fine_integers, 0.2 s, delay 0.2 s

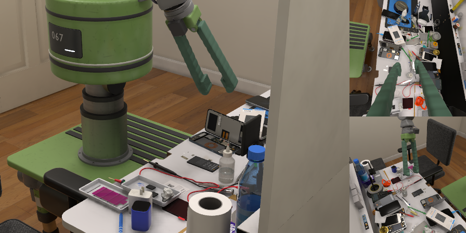R 231 588 243, -44 21 -87, -14 95 29, 48. Camera 1361 1325 766, -72 -55 -42, -61 79 1
23056,58829,24290,2759,-26704,-3604,4842

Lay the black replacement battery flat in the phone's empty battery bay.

22702,57940,20883,9203,-29292,-3528,4845
